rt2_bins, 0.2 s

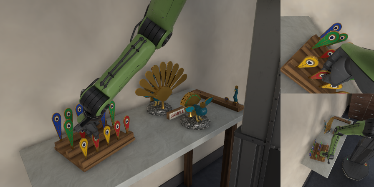R 155 -541 890, -34 -6 -94, 4 -100 5, 0, tips 15 39 124, 24 54 126, 6 54 125, -10 38 60. Base. Camera 512 86 1317, -64 -67 -37, -71 71 -6

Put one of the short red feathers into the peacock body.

0 128 128 128 128 128 128 255 128 128 128 128 128 128 128 128 128 128 127 128 128 128 128
